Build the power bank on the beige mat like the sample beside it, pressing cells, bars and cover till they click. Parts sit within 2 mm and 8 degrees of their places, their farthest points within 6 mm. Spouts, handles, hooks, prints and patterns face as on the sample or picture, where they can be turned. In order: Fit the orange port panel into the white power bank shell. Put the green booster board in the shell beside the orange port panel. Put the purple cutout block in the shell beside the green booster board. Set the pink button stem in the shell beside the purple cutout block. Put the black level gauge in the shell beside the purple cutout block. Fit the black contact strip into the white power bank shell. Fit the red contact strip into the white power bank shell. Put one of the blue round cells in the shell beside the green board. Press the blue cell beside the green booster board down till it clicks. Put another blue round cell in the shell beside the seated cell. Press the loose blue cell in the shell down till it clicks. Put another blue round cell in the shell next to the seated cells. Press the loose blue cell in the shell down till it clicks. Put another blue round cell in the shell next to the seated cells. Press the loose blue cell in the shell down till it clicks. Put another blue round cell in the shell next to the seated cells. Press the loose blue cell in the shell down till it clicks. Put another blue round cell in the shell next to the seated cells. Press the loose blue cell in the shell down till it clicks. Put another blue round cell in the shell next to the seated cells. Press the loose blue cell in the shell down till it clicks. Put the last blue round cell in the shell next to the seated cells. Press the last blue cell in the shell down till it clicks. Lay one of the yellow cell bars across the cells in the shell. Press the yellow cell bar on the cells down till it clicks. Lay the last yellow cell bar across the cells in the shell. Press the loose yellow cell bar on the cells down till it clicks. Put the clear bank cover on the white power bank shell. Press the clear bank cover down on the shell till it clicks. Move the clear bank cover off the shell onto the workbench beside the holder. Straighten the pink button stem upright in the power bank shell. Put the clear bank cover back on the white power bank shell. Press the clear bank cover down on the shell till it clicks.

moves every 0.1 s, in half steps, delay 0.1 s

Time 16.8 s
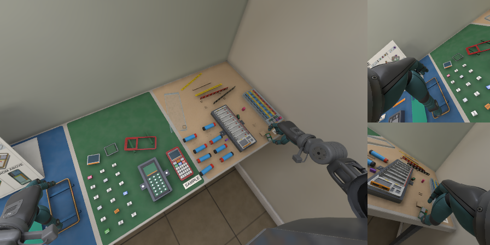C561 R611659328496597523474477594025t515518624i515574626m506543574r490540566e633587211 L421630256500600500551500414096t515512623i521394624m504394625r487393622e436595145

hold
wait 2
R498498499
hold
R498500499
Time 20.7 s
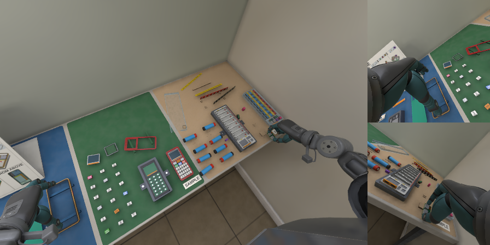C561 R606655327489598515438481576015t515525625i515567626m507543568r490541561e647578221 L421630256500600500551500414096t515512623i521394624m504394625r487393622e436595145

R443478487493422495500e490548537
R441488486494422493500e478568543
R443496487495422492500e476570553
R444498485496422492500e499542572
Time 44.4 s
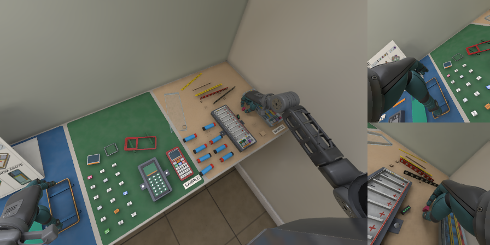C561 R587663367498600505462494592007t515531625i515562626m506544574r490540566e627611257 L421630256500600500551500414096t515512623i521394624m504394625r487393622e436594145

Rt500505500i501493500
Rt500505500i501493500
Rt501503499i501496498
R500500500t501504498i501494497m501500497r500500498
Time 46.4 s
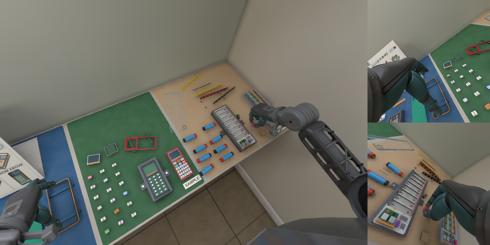C561 R587651333514599501455505589001t515534624i516557626m506544569r490540561e634600229 L421630256500600500551500414096t515512623i521394624m504394625r487393622e436594145

R498522448496496494500
R500516477
R500506494
R500502500500500500500
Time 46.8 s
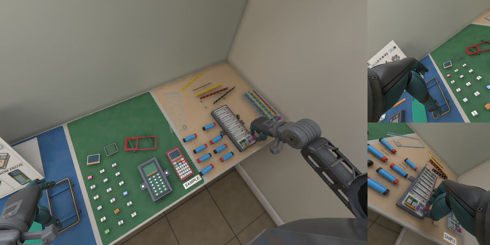C561 R587654324518598500453509588001t515534624i516557626m506544569r490540561e633597223 L421630256500600500551500414096t515512623i521394624m504394625r487393622e436594145

hold
hold
R499506502504504500500
R499512502509506499500
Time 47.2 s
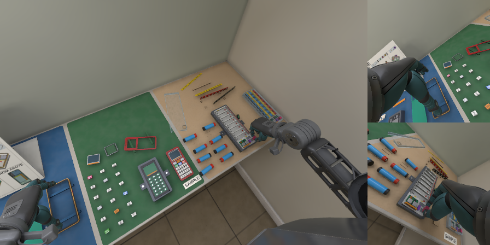C561 R587655324518598501454508589001t515534624i516557626m506544569r490540561e632597223 L421630256500600500551500414096t515512623i521394624m504394625r487393622e436594145

R498518499507504498500
R500518500
R499512502501500503500
R499504502502500505500
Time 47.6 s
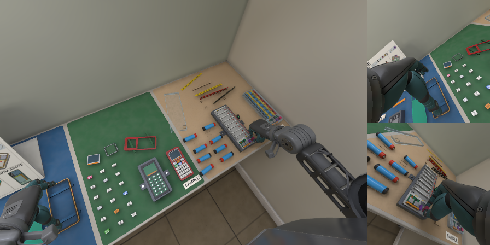C561 R587658324517598504456504590001t515534624i516557626m506544569r490540561e630598221 L421630256500600500551500414096t515512623i521394624m504394625r487393622e436594145

R503502499503500514500
R507502498504500523500
R510502497505500526500
R510500497507502522500
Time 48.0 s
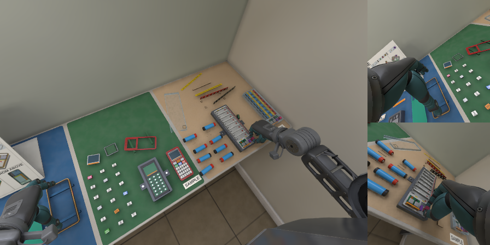C561 R587658324504600507456496590001t515534624i516557626m506544569r490540561e633593219 L421630256500600500551500414096t515512623i521394624m504394625r487393622e436594145

R505500498503502514500
R503500499500500504500
hold
hold
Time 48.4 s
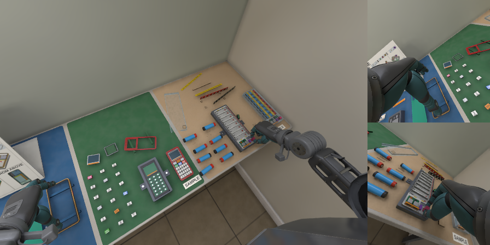C561 R588658324498600508456492590001t515534624i516557626m506544569r490540561e635591218 L421630256500600500551500414096t515512623i521394624m504394625r487393622e436594145

R500496500
R500490500
R500486500
R500486500
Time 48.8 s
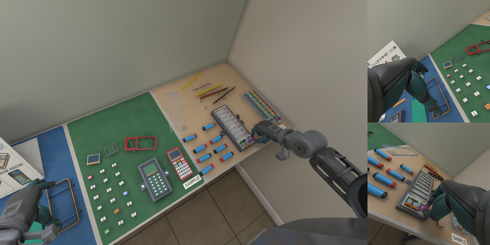C561 R588657324499600508456492590001t515534624i516557626m506544569r490540561e636590218 L421630256500600500551500414096t515512623i521394624m504394625r487393622e436594145

R500488500
R500488500
R500492500
hold
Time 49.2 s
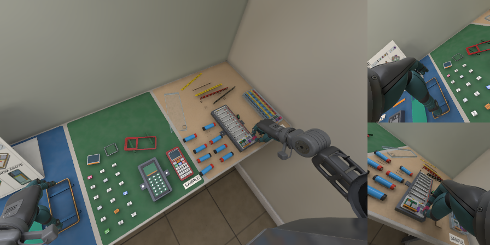C561 R588654324499600508456492590001t515534624i516557626m506544569r490540561e636590218 L421630256500600500551500414096t515512623i521394624m504394625r487393622e436594145

hold
R493508502497496480500
R489516502492494463500
R488518504493496472500
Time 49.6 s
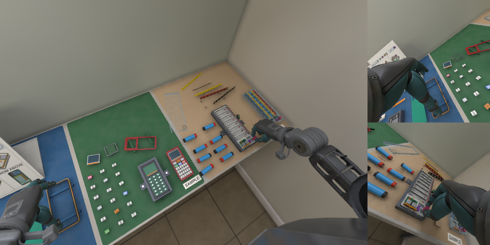C561 R587656324512599506454500589001t515534624i516557626m506544569r490540561e633594220 L421630256500600500551500414096t515512623i521394624m504394625r487393622e436594145

R496516500
R501512498
R500506500500500504500
R500502500503500514500
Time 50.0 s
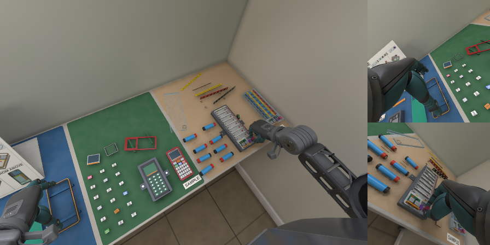C561 R587658324514599505453502588001t515534624i516556626m506544569r490540561e632596221 L421630256500600500551500414096t515512623i521394624m504394625r487393622e436594145

R507500498507500522500
R510500497507500526500
R509500499506500524500
R506502500503500514500
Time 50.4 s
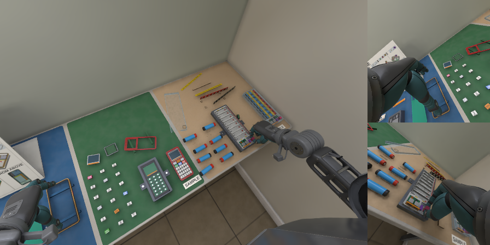C561 R587659324498600509454491588001t515534624i516556626m506544569r490540561e637590219 L421630256500600500551500414096t515512623i521394624m504394625r487393622e436594145

hold
hold
hold
Rt500503499i500498499m500500499
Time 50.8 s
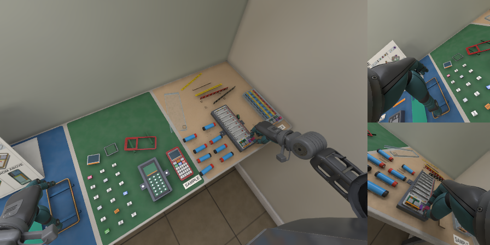C561 R588659324496599510454490588001t515534624i516557626m506544569r490540561e638589219 L421630256500600500551500414096t515512623i521394624m504394625r487393622e436594145

Rt501500500i500499500m500500499
Rt500498500i500502500m500500501
Rt500497500i500503500m500500501
hold
Ri499504500r500500501
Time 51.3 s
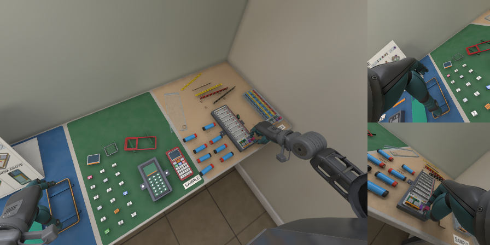C561 R588659324496599510454490588005t515531624i516559626m507544570r490540561e638589219 L421630256500600500551500414096t515512623i521394624m504394625r487393622e436594145

Rt500501500m500500502r500500503
hold
R500498500m500500502r500500503
Rm500500502r500500502
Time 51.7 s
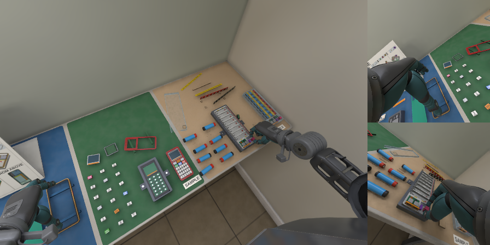C561 R588659324496599510454490588006t515532624i515562626m507544572r490540564e638589219 L421630256500600500551500414096t515512623i521394624m504394625r487393622e436594145

R500492500
R500482500i500499500m500500502r500500501
R500480500
hold
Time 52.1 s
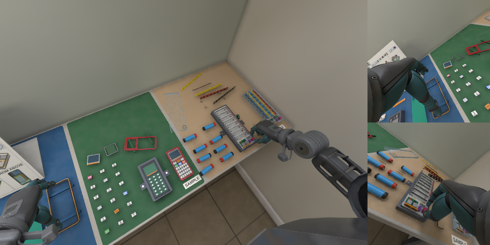C561 R588656324496599510454490588005t515532624i515561626m507544574r490540566e638588219 L421630256500600500551500414096t515512623i521394624m504394625r487393622e436594145

hold
hold
R500490500t500493500i500508500
R498484506499502502500
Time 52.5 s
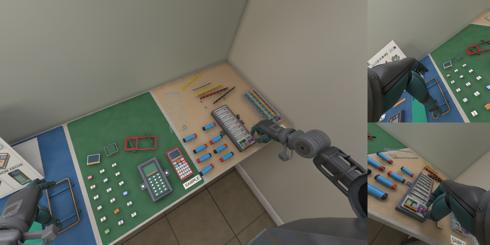C561 R588655324496599510454490588007t515531624i515562626m507544574r490540566e639588219 L421630256500600500551500414096t515512623i521394624m504394625r487393622e436594145

R492490538491512507500
R483498573484524513500t500497500
R476500598480530520500
R476502604479532522500
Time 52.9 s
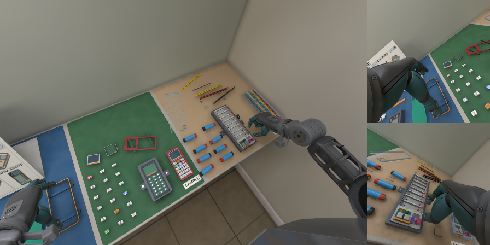C561 R584654339485599499471496596017t515525624i515569626m507544574r490540566e635599230 L421630256500600500551500414096t515512623i521394624m504394625r487393622e436594145

R479508601481532523500
R480516593485532524500
R486530565488526521500
R493538536492520516500
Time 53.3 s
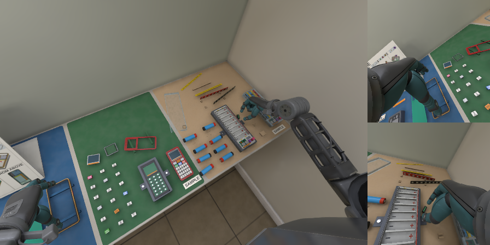C561 R580658356469595493491504600017t515525624i515569626m507544574r490540566e627611248 L421630256500600500551500414096t515512623i521394624m504394625r487393622e436594145

R498528512
R499512502499504502500
hold
hold
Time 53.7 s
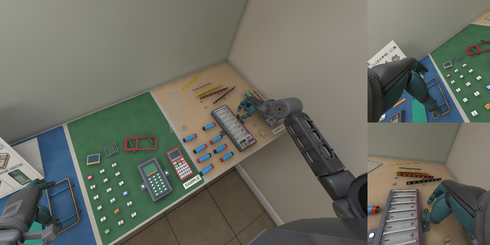C561 R579660357466594493494505600017t515525624i515569626m507544574r490540566e624612249 L421630256500600500551500414096t515512623i521394624m504394625r487393622e436594145

R501508498
R501516498501498498500
R500520500
R499518502
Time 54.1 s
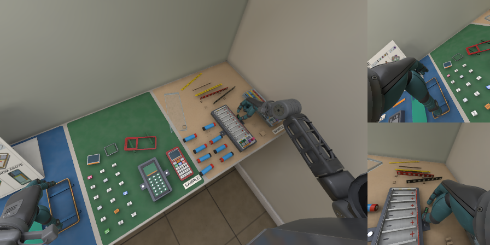C561 R579663357467594493494505600017t515525624i515569626m507544574r490540566e624613249 L421630256500600500551500414096t515512623i521394624m504394625r487393622e436594145

R498512506502500494500
R497504509504500489500
R494500511505500481500
R494500511507500475500
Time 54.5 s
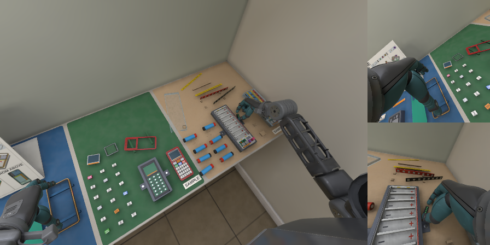C561 R579665359477597496494503600017t515525624i515569626m507544574r490540566e622614250 L421630256500600500551500414096t515512623i521394624m504394625r487393622e436594145

R494500511508500473500
R493500508505500474500
R496498505504500484500
R499498504502500494500
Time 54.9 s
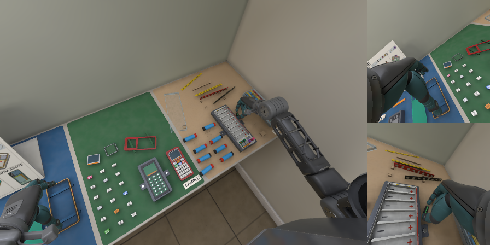C561 R578665361491600500494500600017t515525624i515569626m507544574r490540566e619616251 L421630256500600500551500414096t515512623i521394624m504394625r487393622e436594145

hold
hold
R495502496503502491500
R494502493509502482500
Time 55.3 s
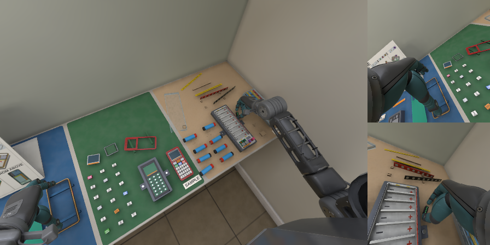C561 R579665361494600501495499600017t515525624i515569626m507544574r490540566e618616251 L421630256500600500551500414096t515512623i521394624m504394625r487393622e436594145

R493500495507502488500
R499500497
hold
hold
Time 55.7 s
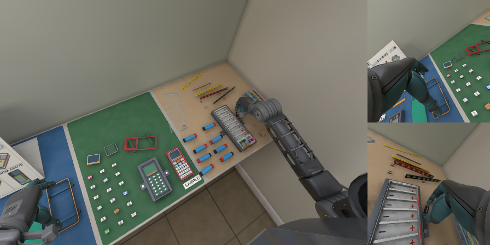C561 R578665360500600504496496600016t515525624i515569626m507544574r490540566e616617250 L421630256500600500551500414096t515512623i521394624m504394625r487393622e436594145

Rt500505500i500494500
hold
Rt500505500i500494500
Rt500505500i500493500
